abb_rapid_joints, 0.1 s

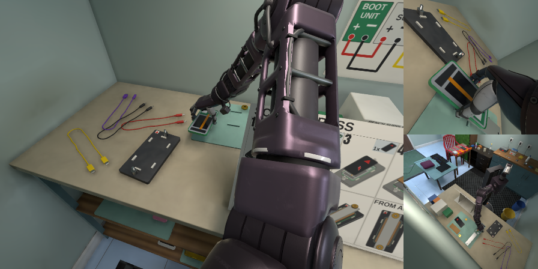R joints -28 131 -36 94 52 25 56, 412 -494 930, 5 -11 -99, 96 28 2, 67, tips 12 1 105, 20 81 106, 5 80 105, -8 35 47, -18 35 43. Torso joints 637. Base. Head -53 44. Camera 100 -67 1364, 43 -57 -70, -80 -60 0
MoveAbsJ [-28.0,130.7,-36.0,94.4,52.3,24.9,55.6], vmax, fine, tool0;
g_MoveTo 67.1;
Set_thumb [12.5,0.7,105.0];
Set_index [20.2,80.6,106.2];
Set_middle [4.9,80.3,105.4];
Set_ring [-8.4,35.0,47.4];
Set_little [-18.1,35.0,42.9];
Set_torso [637.0];
Set_base [0.0,0.0,0.0];
Set_head [-52.8,44.0];

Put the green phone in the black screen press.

MoveAbsJ [-26.1,131.5,-27.7,103.0,55.8,12.5,53.8], vmax, fine, tool0;
g_MoveTo 52.5;
Set_thumb [12.7,17.3,105.1];
Set_index [19.2,74.1,107.3];
Set_middle [5.5,71.1,105.1];
Set_ring [-8.5,35.2,47.3];
Set_little [-17.8,35.0,42.7];
